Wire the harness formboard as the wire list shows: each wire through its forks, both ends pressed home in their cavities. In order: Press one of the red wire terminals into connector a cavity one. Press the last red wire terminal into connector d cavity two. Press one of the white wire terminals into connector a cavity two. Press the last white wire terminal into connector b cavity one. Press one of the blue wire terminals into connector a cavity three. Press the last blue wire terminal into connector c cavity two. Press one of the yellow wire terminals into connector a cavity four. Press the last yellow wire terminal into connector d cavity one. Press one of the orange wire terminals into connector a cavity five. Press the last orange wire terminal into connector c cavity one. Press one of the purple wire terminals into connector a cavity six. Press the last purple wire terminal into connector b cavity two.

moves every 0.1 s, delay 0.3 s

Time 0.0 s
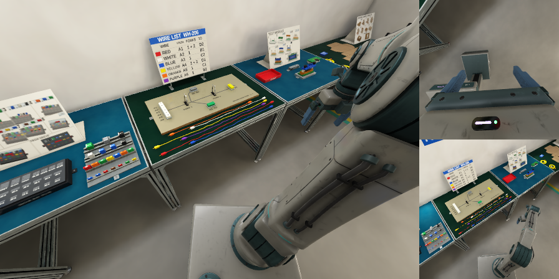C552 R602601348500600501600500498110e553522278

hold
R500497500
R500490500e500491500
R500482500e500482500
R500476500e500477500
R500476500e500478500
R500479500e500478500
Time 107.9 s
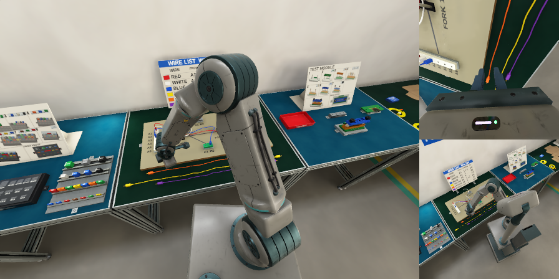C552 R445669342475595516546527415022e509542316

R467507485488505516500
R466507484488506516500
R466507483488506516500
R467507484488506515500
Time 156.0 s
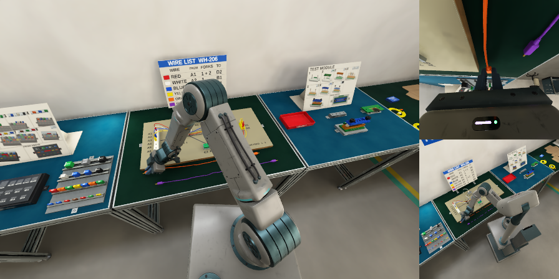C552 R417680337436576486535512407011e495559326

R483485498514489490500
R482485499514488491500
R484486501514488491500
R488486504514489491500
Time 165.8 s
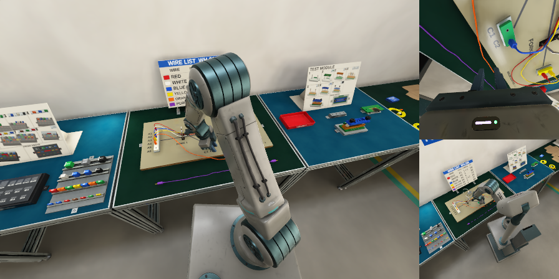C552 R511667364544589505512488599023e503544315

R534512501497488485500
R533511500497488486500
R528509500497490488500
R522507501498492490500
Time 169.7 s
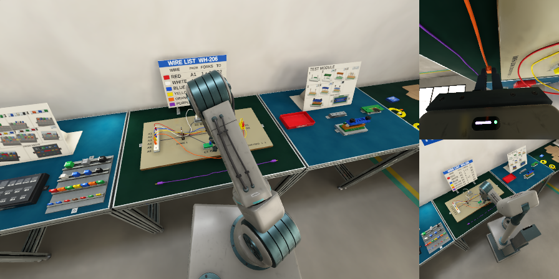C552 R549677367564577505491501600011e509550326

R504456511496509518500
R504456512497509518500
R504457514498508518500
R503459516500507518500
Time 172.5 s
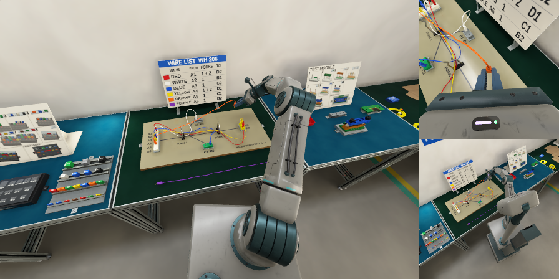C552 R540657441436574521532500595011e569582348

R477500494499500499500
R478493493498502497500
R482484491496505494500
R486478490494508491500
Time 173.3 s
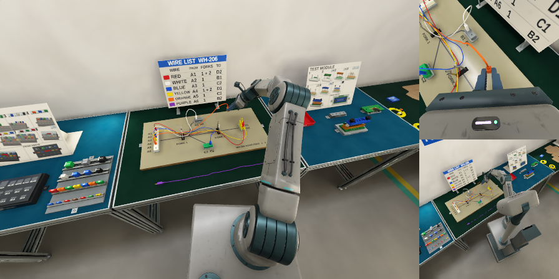C552 R527656436445581520538503592011e557569345

R483492472491512487500
R482497469491512487500e459477483
R481499467491512488500e459481483
R481500468492512489500
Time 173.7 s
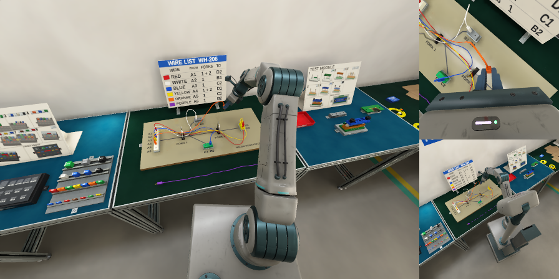C552 R521649428463591517554506584011e542556338

R481501468495512492500
R480501469500512496500
R479502469505513500500
R479502470510513503500
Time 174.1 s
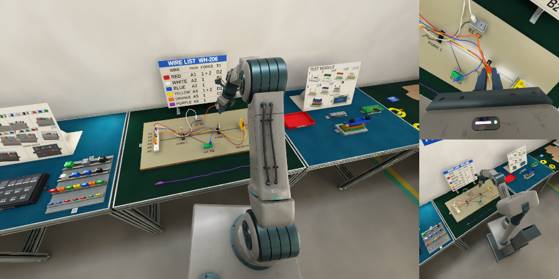C552 R514648416480597512567505574011e531550332

R478503470512513505500
R478503471513513506500
R480505472513513506500
R482508473513512506500
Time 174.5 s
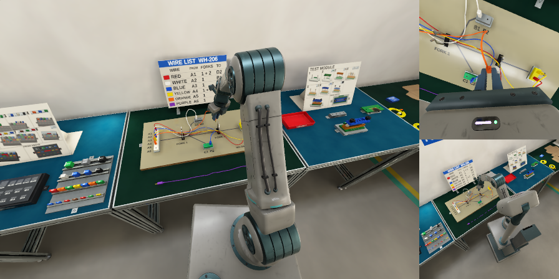C552 R506649403484596521580500560011e524541321

R486513474513512506500
R490518476513513505500
R494523479512513505500
R496526482512511505500
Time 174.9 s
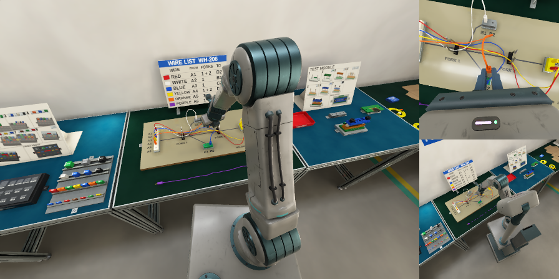C552 R497652392481589541590498545011e524534311

R498525487510508505500
R498522491507506504500
R499517495504503502500
R499513497
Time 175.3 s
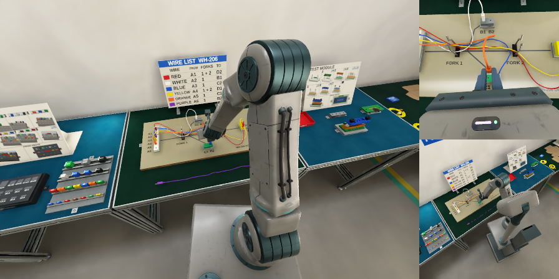C552 R495662382485578561597499526011e529538318

R500508499
hold
R500500500500501500500
hold
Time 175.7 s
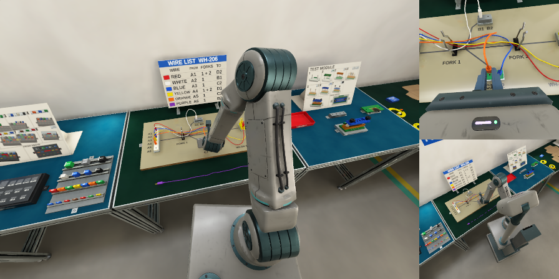C552 R494668380485574565597500522011e529542324

hold
hold
R500506500
R500511500
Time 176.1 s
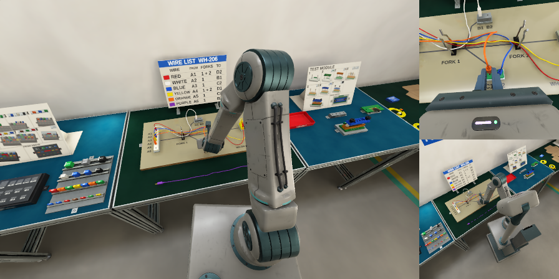C552 R494669380485574565598500522011e528543324

R500512500
R501510500
R501509500
R500509500
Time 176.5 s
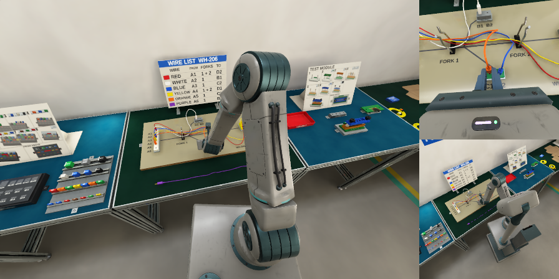C552 R494672380485574565598500522011e528546327

R500506500
hold
hold
hold
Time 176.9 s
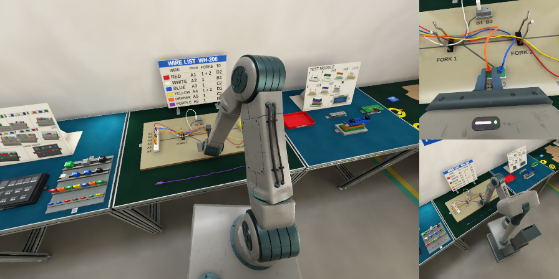C552 R494675380485574566598500522011e527548330

R500505501
R500509501
R500512501
R500513501
R500510501
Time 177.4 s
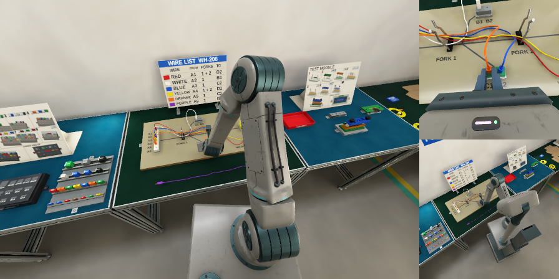C552 R494676380485574566598500522011e527549331

hold
hold
R501504501
R501500501
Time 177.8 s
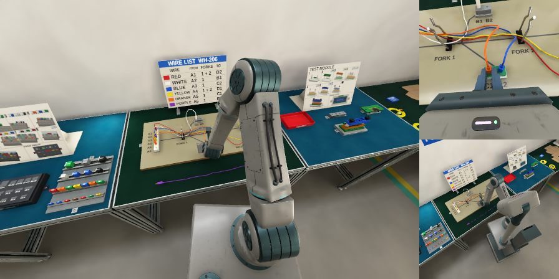C552 R494677380485573567598500522011e527551333

R501499501
hold
hold
R500499501500500500510
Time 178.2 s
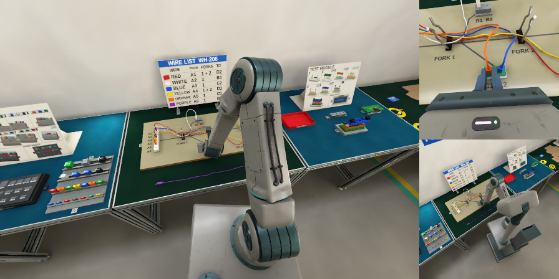C552 R494677380485574565598500522011e527549331

R500499501500500500504
hold
hold
hold
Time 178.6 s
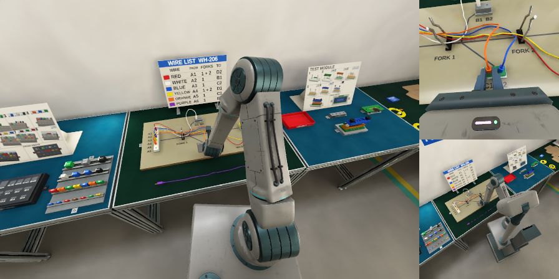C552 R494677380485574565598501522015e527549331

hold
R501496496
R502491492500500500504
R504482486
R505474481500500500507
R504464479499500500500
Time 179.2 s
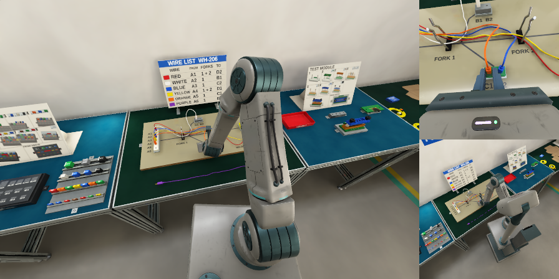C552 R494676379485574565598500522015e527549330

R503460479498501500500
R500464482496503501500
R497474484493504503500
R492489486489506505500
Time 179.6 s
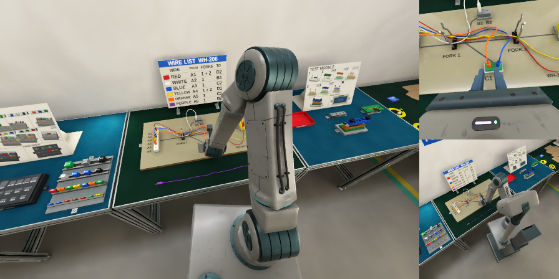C552 R496664371485575565598501522022e529535314

R488500486486508507500
R485507486484509507500
R486508487484509507500
R488507488487507506500
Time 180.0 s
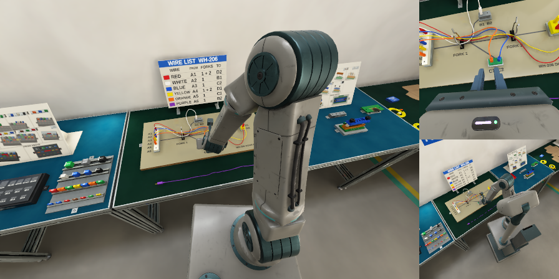C552 R495655366486580559599506516022e529529303

R491506491490505505500
R493505493492504504500
R494505494493504503500
R492505492492505504500e467503488
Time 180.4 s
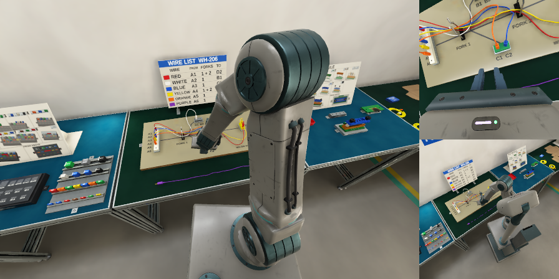C552 R489658360483589542598518502022e524529300

R488506490488507506500e465506489
R485506488486508507500e473507495
R486508486484509506500e482508503
R486508486483510507500e487508507
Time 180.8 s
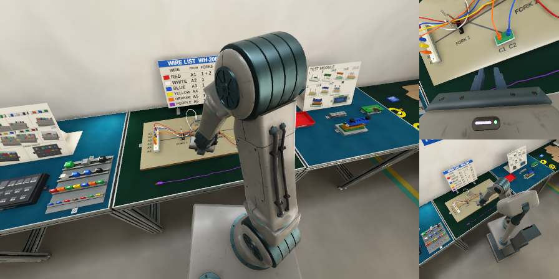C552 R486660357481592533597523493022e515530297

R485508485483510508500e490509510
R484508485484509508500
R484508485484509508500
R483507486484509508500
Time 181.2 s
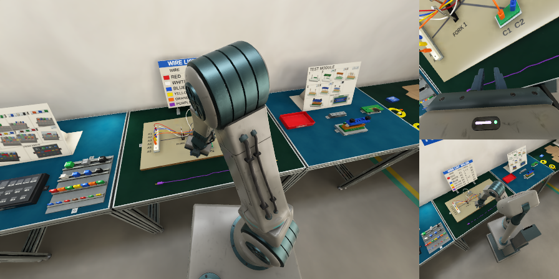C552 R480663351475596515593529475022e506533297

R484507487484510508500
R484506487485511508500
R484507487486512507500
R483506487488514507500
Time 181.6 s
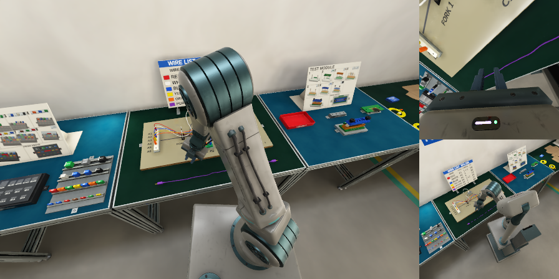C552 R473666345465594497585530456022e503536302

R484507488489515507500
R484506489489516507500
R484507489489516506500
R483506489489516506500
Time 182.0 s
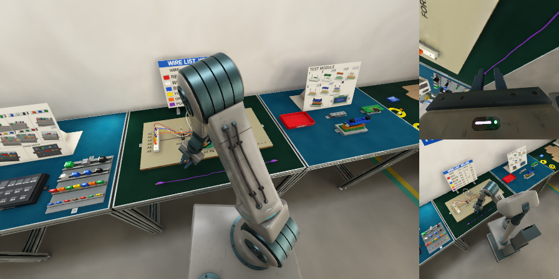C552 R467669340454588486572527437022e501540307

R484506489489516506500
R484506489489516506500e493509508
R484506490489516506500e492510508
R484506489489516506500e493511508
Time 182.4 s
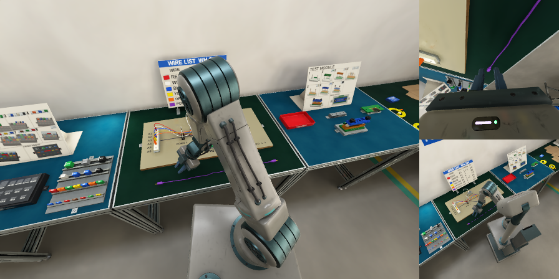C552 R460672335443581484554521418022e500543312

R485506490490516506500
R486505491491514506500
R488505492492512505500
R492504494494508504500
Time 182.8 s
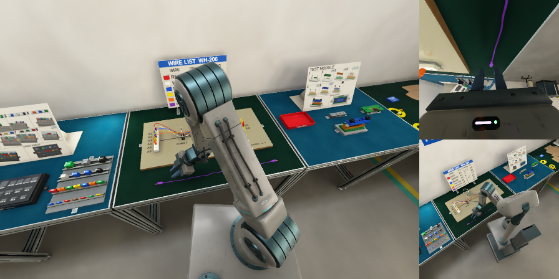C552 R453674331434573486532511406022e498547315

R496501498497504502500
hold
R500500500
hold
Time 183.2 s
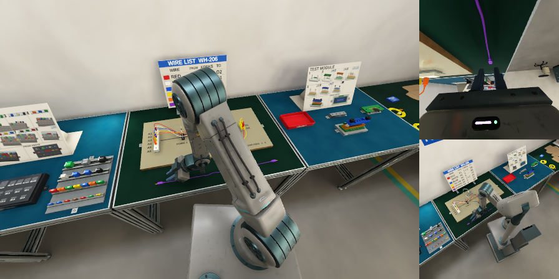C552 R448676327426567490514500401022e495551318

hold
hold
R488511497500495500500
R477521495500491500500
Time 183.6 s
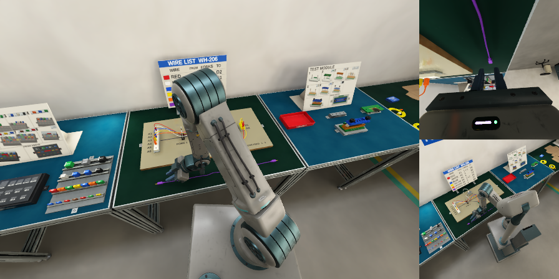C552 R448676327426567490514500401022e495551318

R473525495
R478520496500498500497
R486513496
R492508498
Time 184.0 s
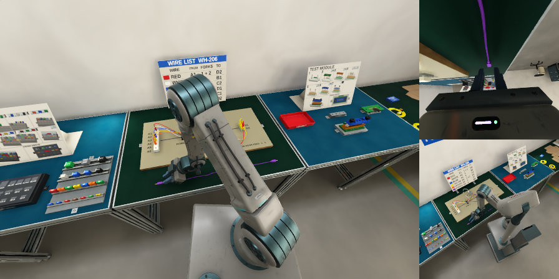C552 R442682326427567484521500402022e492555319

hold
R499501500
hold
R500500500500500500496
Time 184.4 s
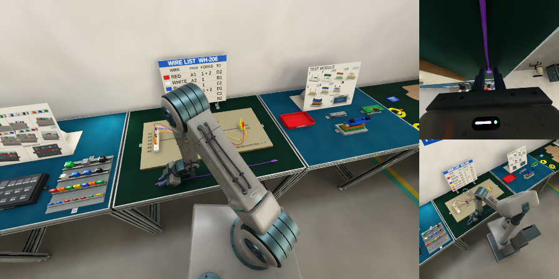C552 R436687325427567484522500402019e486562321

hold
hold
hold
R500500500500500500496
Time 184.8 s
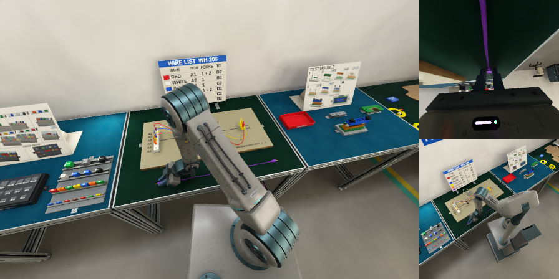C552 R436687325427567484522500402015e486562321

hold
R500500500500500500494
R500500500500500500494
R500500500500500500494
hold
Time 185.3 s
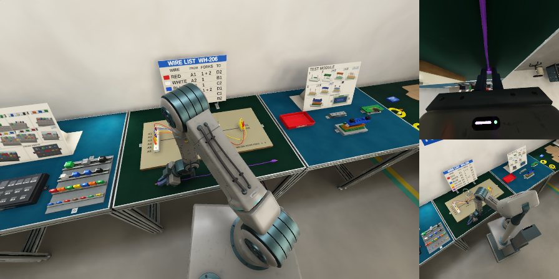C552 R436687325427567484522500402012e486562321

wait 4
R499496499501498499500
R497492498503496498500
R493486496506492497500
R490482494508489496500
R486479494509487496500
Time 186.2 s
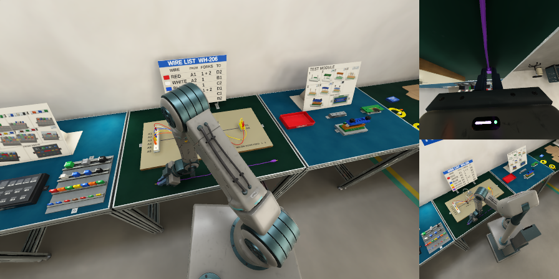C552 R436686324428567483523501403011e486561321

R483479493510486495500
R479482494511485494500e495484474
R475485494511485494500e492489475
R473488494511485495500e491494478
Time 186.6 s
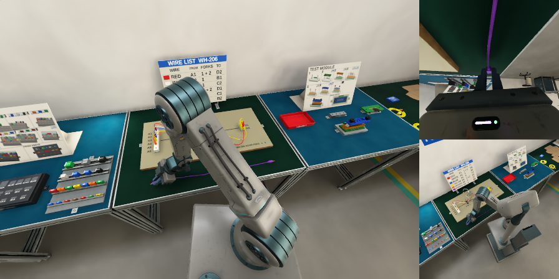C552 R431679322434573481539510408011e487554313

R473489494511485495500e490496479
R473490494511485494500e487498478
R473490495511485494500e485500476
R473490495511485494500
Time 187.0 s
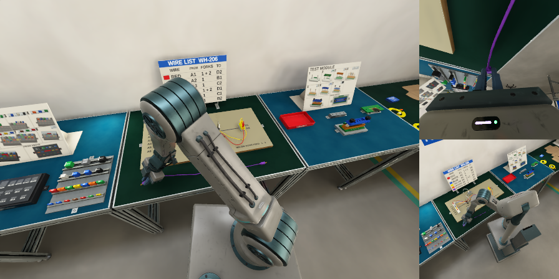C552 R421673319445581480558520421011e485549303

R475490497512486495500
R480491502513487494500
R487492509513488494500
R496492517514489493500
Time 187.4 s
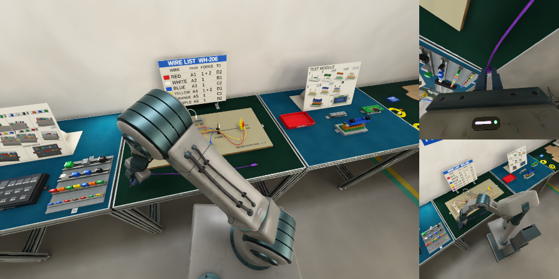C552 R410669317456588482575526439011e479549294

R503493524515490493500
R507493529516491493500
R509493531517492493500
R509493532517492493500
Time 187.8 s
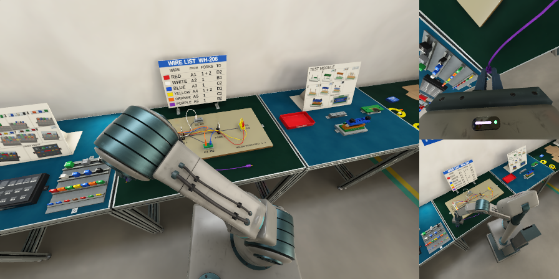C552 R406665323467594495588528461011e473550283

R509493531516492493500
R510493532516492493500
R510493532516491493500
R509492532517491493500
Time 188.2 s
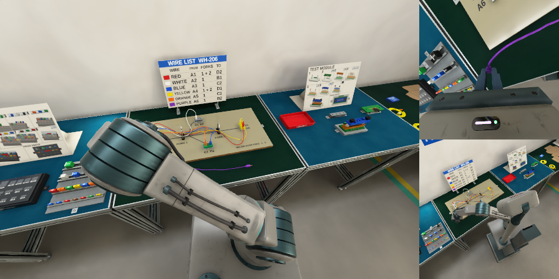C552 R409662336476596514594527478011e471551278

R509492532517492493500
R509493532516492493500
R509494532516491493500
R510499533516491493500
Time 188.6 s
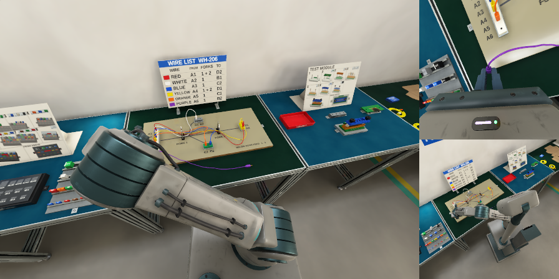C552 R413660348481593531597522494011e469553276

R509504531516492493500
R509509529516492493500
R508513527515492494500
R506516521512494496500
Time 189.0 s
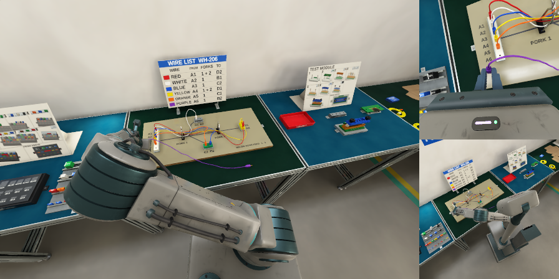C552 R416658361485585550599512510011e465557273

R504517515508496498500
R502515507504498499500
R502512503
R501507500
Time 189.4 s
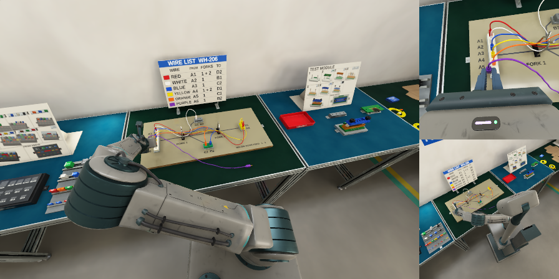C552 R419665372485575564598501521011e458567272

R500503500500499500500
hold
hold
R501500500
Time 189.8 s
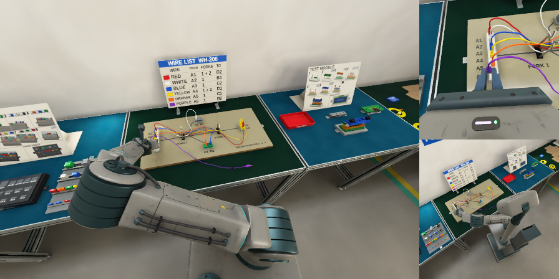C552 R419668372485574565598501522011e457570273

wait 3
R505505501
R510511502
R509512502
R503510500
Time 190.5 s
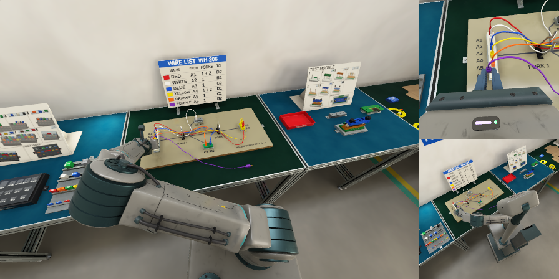C552 R419669373484574565597501523011e457569273

R500509499
R500509500
hold
R500504500
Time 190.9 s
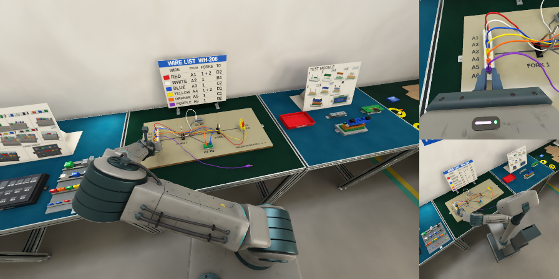C552 R422673373484574565597501523011e456571275

hold
hold
R500506500
R500510500
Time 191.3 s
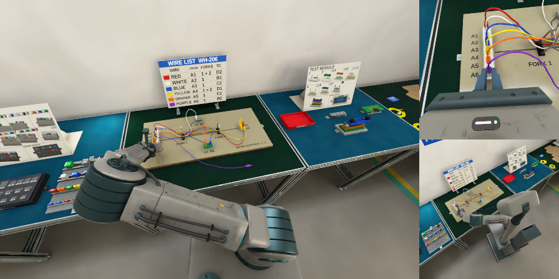C552 R422675373484574565597501522011e455572275

R500512500
R500514500
hold
R500509500
